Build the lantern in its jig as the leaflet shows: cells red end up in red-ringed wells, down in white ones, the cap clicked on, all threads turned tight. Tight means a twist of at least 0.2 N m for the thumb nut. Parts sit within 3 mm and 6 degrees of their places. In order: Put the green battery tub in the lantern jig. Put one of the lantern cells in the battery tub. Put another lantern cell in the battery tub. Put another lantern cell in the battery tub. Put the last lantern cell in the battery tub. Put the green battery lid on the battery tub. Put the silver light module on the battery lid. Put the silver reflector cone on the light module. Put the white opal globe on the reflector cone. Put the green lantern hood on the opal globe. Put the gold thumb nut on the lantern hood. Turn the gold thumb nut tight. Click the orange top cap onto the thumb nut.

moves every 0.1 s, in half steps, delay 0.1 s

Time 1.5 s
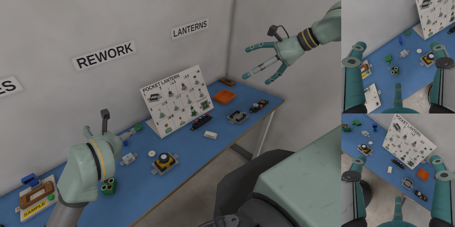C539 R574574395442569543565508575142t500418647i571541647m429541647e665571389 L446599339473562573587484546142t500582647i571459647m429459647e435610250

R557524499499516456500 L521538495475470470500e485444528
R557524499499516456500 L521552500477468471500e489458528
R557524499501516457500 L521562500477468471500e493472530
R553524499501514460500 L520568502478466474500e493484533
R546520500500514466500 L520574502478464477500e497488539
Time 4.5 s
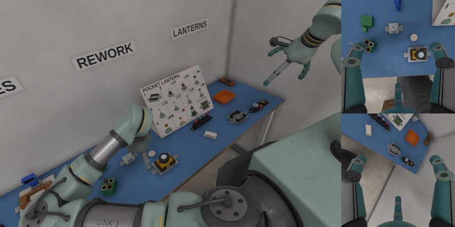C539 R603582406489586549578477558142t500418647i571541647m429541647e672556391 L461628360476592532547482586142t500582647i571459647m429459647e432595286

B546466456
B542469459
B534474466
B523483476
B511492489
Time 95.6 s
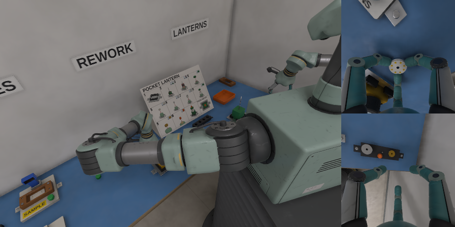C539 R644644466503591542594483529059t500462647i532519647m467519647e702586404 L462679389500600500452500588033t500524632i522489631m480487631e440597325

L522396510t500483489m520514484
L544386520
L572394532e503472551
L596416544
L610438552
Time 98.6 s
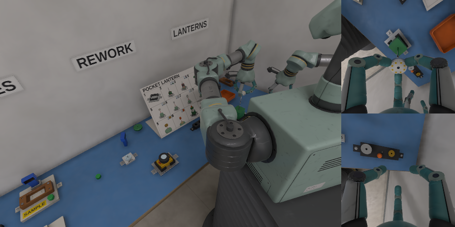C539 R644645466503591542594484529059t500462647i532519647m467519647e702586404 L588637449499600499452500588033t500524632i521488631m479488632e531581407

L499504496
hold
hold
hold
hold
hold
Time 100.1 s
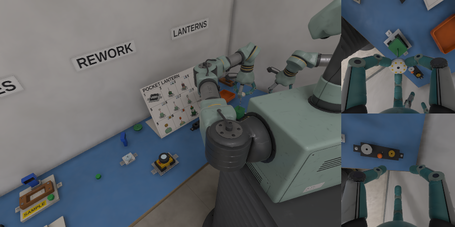C539 R644644466503591542594484529059t500462647i532519647m467519647e702586404 L588639449500600500452500588033t500524632i521488631m479488632e531583407

L495510495
L497512495
L499512496
L499508496
Lt500483488i477510484m521516482
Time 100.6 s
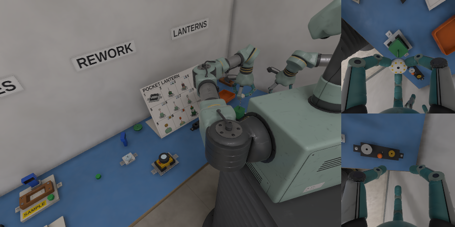C539 R644644466503591542594484529059t500462647i532519647m467519647e702586404 L587641448500600500452500588033t500524632i521488631m478488632e530584407

hold
L497498497
hold
hold
L499522498e510524501
L499550498e509542498
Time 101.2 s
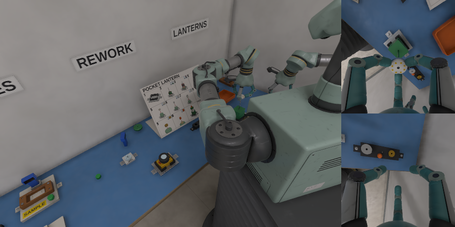C539 R644644466503591542594484529059t500462647i532519647m467519647e702586404 L587642448500600500452500588033t500524632i521488631m478488632e530585407

L499576496e511562497
L497586497
L497584497
L497572497
L499546498
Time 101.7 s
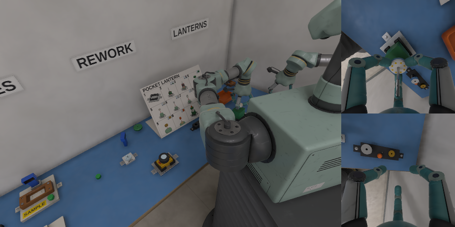C539 R644644466503591542594484529059t500462647i532519647m467519647e702586404 L587658448500600500452500588033t500524632i521488631m478489632e530596406

hold
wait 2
Li478511484
hold
Lt500491494i488506493m512509492
Lt500499500i499500500m501500500
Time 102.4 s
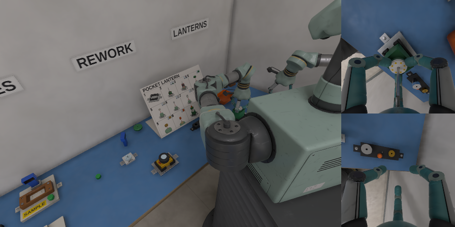C539 R644644466503591542594484529059t500462647i532519647m467519647e702586404 L587662448500600500452500588033t500524632i521488631m478489632e531600406

Lt500502500i501499500m499499500
Lt500503500i503499500m498499500
Lt500505500i504498500m497498500
Lt500505500i505498500m496497500
Lm496497500
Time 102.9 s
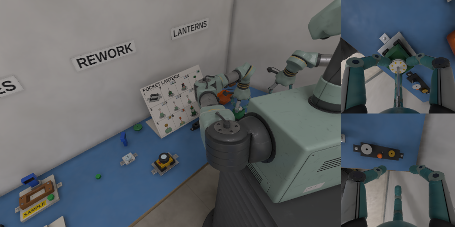C539 R644644466503591542594484529059t500462647i532519647m467519647e702586404 L587662448500600500452500588040t500528632i523486632m475487632e531600406

Li503499501m498498500
hold
hold
hold
L499496496
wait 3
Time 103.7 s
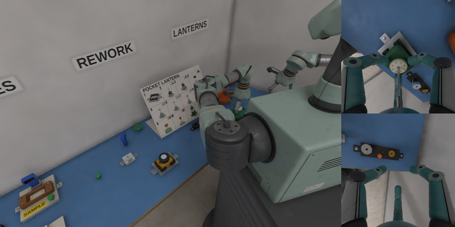C539 R644644466503591542594484529059t500462647i532519647m467519647e702586404 L587662448500600500452500588046t500531632i526485633m473485632e531600406

R482500497493504502500 L499472498
R466506497484508504500 L499444496
R442512499474512505500 L498406493502498499500
R428518499465514507500 L497386489507498498500
R416522498461516506500 L494380478517496492500
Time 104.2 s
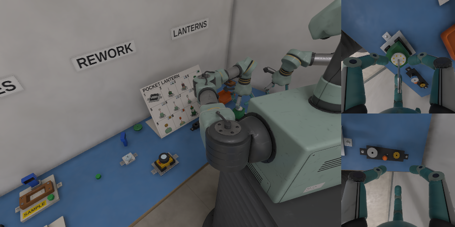C539 R639646466503595532596489526059t500462647i532519647m467519647e698586408 L587653448500600501452499588046t500531632i526485633m473485632e530595406

R414524497459516506500 L491394464526494488500
R416530498461516506500 L487424455533490484500
R424538498464516505500 L487456449538490481500
R445552498474512503500 L485484448541488478500
R468560497485506502500 L482500445541488478500e418534480
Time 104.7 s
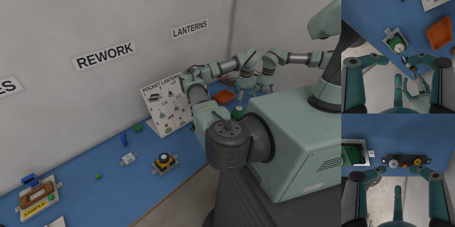C539 R622653465500600504599499516059t500462647i532519647m467519647e680589421 L586636441509597522446486583046t500531632i526485633m473485632e516587406

R488548497 L472510443539486477500e419526476
R497526497 L461516438535484478500e418510474
L434522439526478480500e407500467
R499500498 L407526444514472485500e403510459
L383528464502470492500e399514452
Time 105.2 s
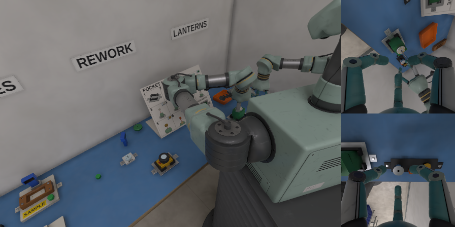C539 R619661465500600500599500514059t500462647i532519647m467519647e675594423 L578639431519586548434475571046t500531632i526485633m473485632e499591401

L372528484490470499500
L368526506484472504500
L375522518481474507500
L395516519483478508500
L421510516488484507500
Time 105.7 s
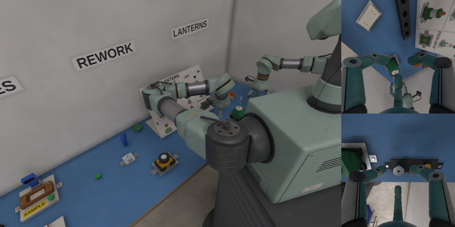C539 R619661465500600500599500514059t500462647i532519647m467519647e675594423 L551644430509589545421479557046t500531632i526485633m473485632e479593391

L452504510
hold
hold
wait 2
R499498498
hold
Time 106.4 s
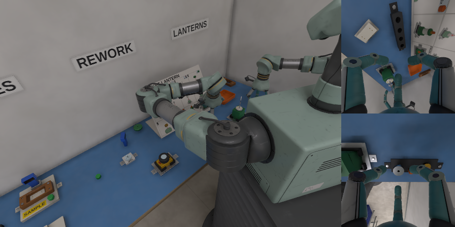C539 R619661465500600500599500514059t500462647i532519647m467519647e675594423 L543646432504591541418480554046t500531632i526485633m473485632e474592387

R497498497
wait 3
R499508496t500504500i496498500m504498500
R501518496t500505500i495497500
R501528496t500505500i495497500m504498500
R503528497t500505500i495497500m504498500
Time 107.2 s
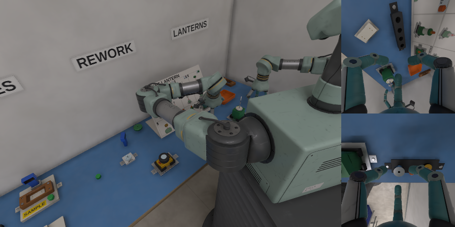C539 R619663465500600500599500515053t500465647i530517647m470517646e675595423 L543646432504591541418480554046t500531632i526485633m473485632e474592387

R501526496t500505500i495497500m504498500
R501522496t500505500i495497500m504498500
R501518498t500505500i495497500m504498500
R501512498501500498500t500505500i495497500m504498500
Rt500505500i495497500m504498500
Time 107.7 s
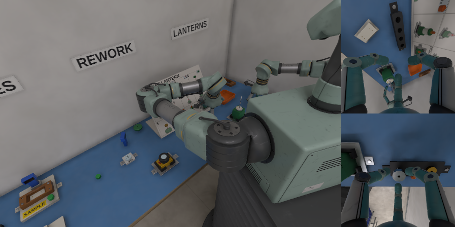C539 R619669465500600500599500514039t500473647i523513647m475514646e675598422 L543646432504591541418480554046t500531632i526485633m473485632e474592387

R499502498t500505500i495497500m504498500
R499498498500498500500t500505500i495497500m504498500
Rt500505500i497498499m504497500
Rt500501500i499500499m504497500
Rt500504498i492495496m506497497
